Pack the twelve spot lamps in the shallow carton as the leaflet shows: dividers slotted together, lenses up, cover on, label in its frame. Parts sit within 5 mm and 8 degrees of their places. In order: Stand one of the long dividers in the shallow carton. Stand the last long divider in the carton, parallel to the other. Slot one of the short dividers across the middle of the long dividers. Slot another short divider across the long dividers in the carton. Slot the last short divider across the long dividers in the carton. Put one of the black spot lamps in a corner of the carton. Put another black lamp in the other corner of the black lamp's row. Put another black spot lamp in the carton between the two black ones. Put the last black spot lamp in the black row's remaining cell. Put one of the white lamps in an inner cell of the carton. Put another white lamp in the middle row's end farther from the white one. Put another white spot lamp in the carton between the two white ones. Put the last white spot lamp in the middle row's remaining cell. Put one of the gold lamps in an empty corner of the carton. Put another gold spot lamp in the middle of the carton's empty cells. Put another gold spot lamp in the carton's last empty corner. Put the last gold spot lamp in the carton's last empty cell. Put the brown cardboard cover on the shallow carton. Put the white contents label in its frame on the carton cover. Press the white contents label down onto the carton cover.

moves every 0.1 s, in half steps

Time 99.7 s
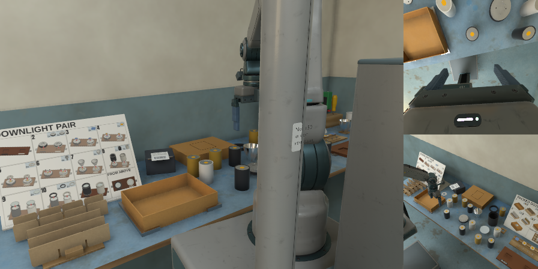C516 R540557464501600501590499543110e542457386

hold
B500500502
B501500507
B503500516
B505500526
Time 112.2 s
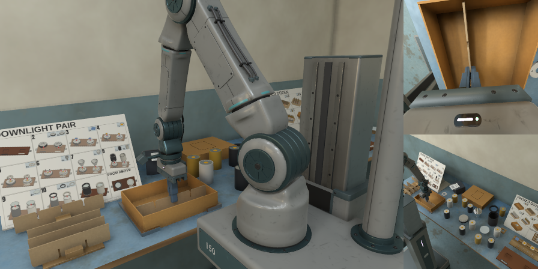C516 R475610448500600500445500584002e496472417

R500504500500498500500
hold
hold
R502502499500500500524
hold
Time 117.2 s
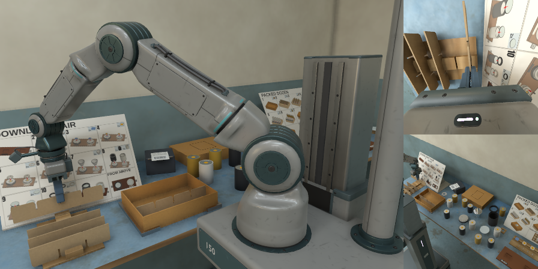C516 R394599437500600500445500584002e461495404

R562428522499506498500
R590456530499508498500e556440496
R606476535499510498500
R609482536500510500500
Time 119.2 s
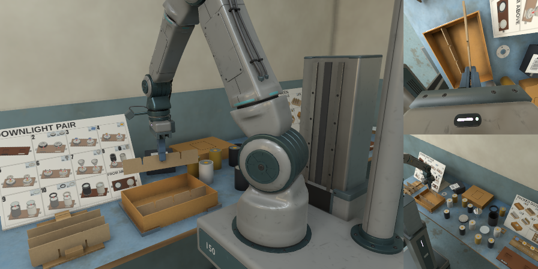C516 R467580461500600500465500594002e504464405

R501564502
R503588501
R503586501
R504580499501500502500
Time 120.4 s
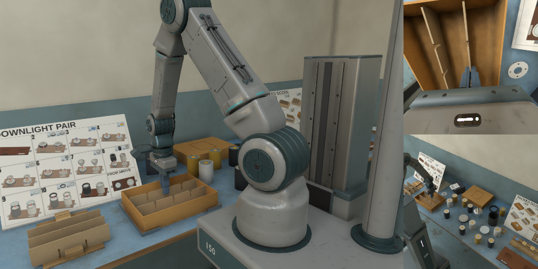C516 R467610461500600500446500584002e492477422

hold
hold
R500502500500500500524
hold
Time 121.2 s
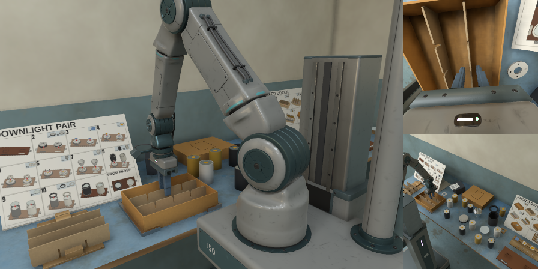C516 R467608461500600500445500584026e492476421

R489430493
R475428483
R451448466
R427472450
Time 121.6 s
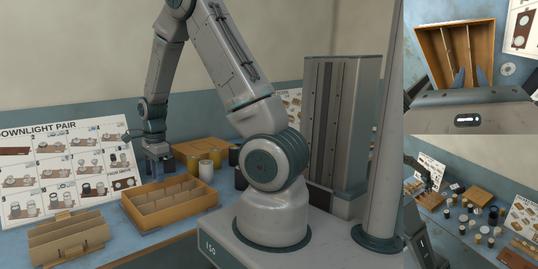C516 R460596456500600500446500584026e496470413

R412490436
R406498432
R407498434
R407496434
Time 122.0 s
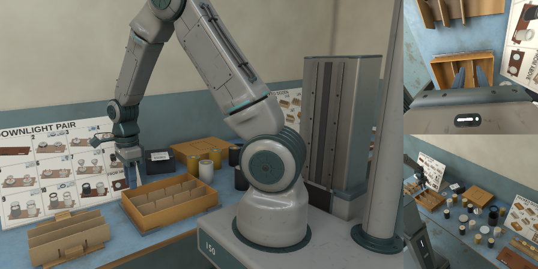C516 R442595443500600500446500584026e489472406

R407496434
R407496434
R407498434
R407498434
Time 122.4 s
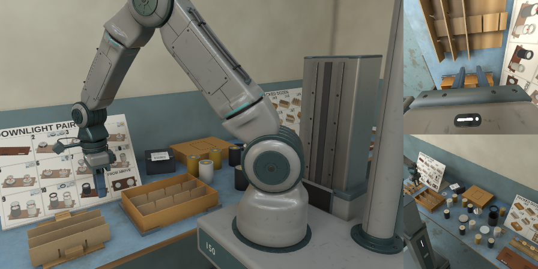C516 R423594430500600500446500584026e480475399

R407498436
R410498437
R428508448
R453524465
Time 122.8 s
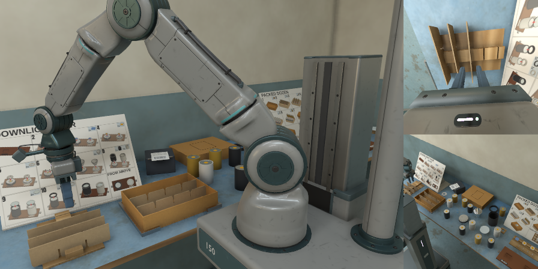C516 R407595419500600500446500584026e472481394

R478528484
R490518495
hold
hold
hold
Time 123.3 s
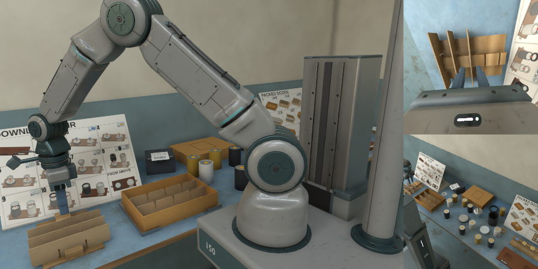C516 R405598417500600500446500584026e468484393

R503524501499498498500
R502550499e475526502
R500560500e472530503
R500546500e480524502
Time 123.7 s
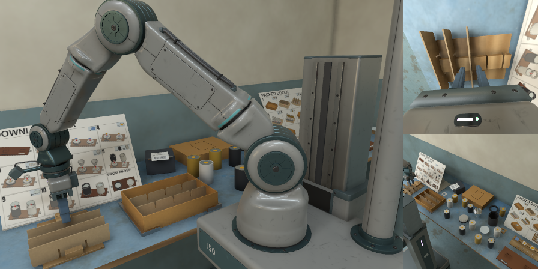C516 R405606417501600500445501583026e465488394

R501524502e490512503
Re496504501
hold
hold
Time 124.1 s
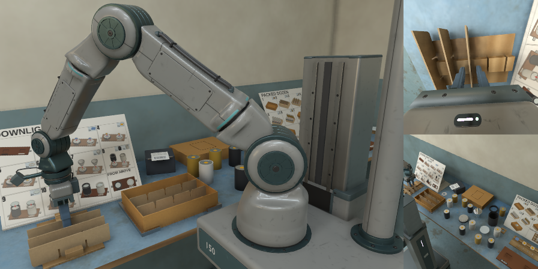C516 R405609418501600500445501583026e463489394

hold
R500500500500500500474
hold
hold
hold
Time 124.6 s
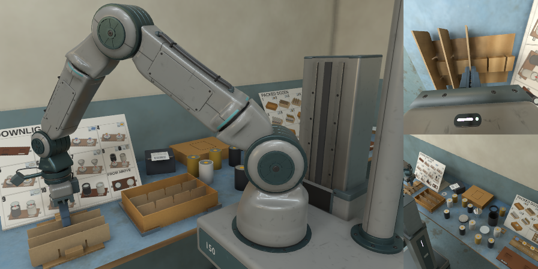C516 R405609418501600500445501583002e463489394

R499482498
R499450498
R508422504500504500500
R518412511500512500500
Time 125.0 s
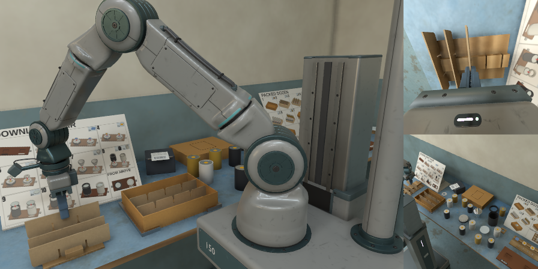C516 R405601418500600500446500584002e467485393

R534428520500524500500
R549456526500534500500
R559482531500538500500
R560496535499540498500
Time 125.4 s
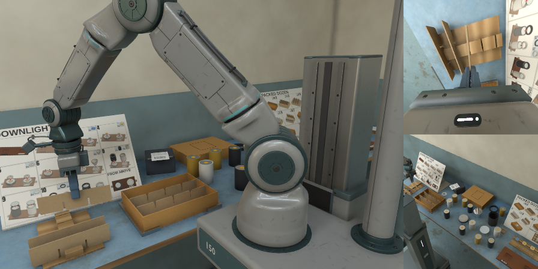C516 R414590422500600500464500593002e476477392

R560500535499542498500
R559500533500542500500
R559500533500540500500
R559500533500540500500
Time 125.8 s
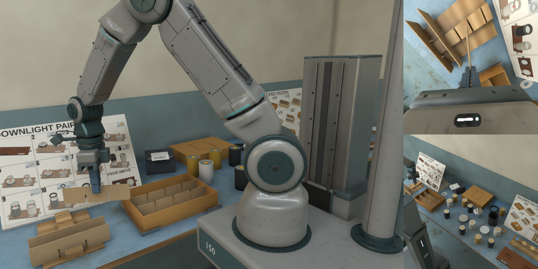C516 R426590429500600499491501600002e481474393

R559500533500540500500
R559500533500542500500
R561500533499542498500
R559502533501540497500
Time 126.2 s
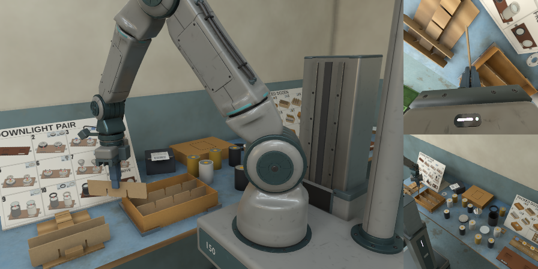C516 R438591436500600499520501598002e485471395

R559500533502540499500
R561500533500540500500
R562500534500540500500
R559502533499540498500
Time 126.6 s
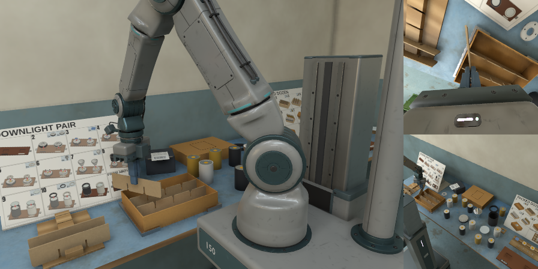C516 R450591442499600499546501589002e489469396

R559500533501542497500
R559500533500542500500
R559500533500540500500
R559502533500540500500
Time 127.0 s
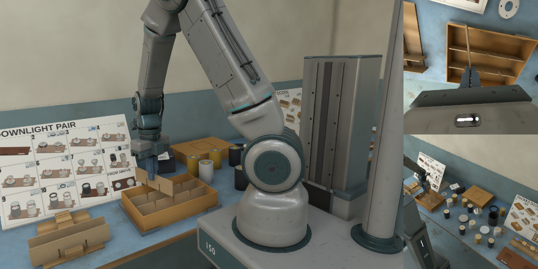C516 R462591449499600499569501572002e493467398

R552502529502536499500
R542500524500530500500
R528500516500518500500
R513500508500508500500
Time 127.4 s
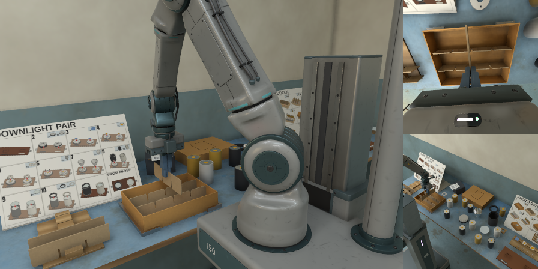C516 R471591454499600500583501556002e494467400

hold
hold
R499518498499500498500
R499536498
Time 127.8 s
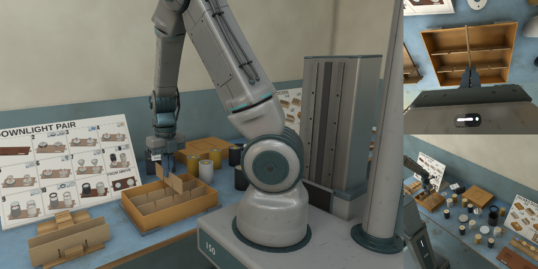C516 R471592454500600500583501555002e494467401

R497538499499502498500
R498528501
R500520500
R502522499
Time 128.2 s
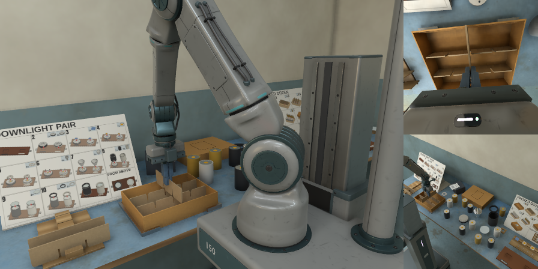C516 R471599454500600499584500555002e489471404

R500528500
R502536499
R500540500
R500540500
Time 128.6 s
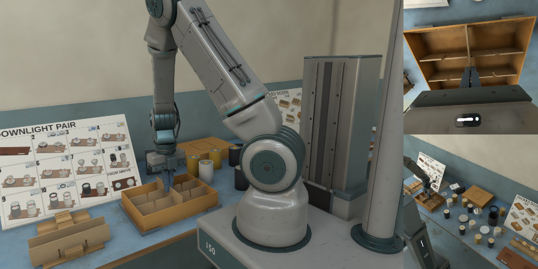C516 R471605454500600499584500555002e486474408

R500530500
R502522499
hold
hold
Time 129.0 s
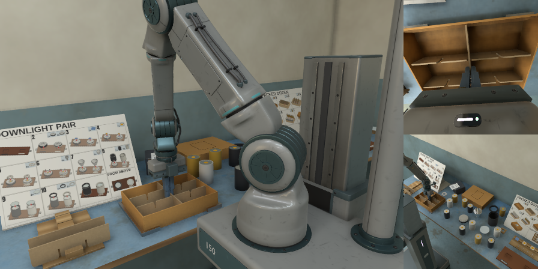C516 R471610454500600500584500555002e484476411

hold
R498502501500500500524
hold
hold
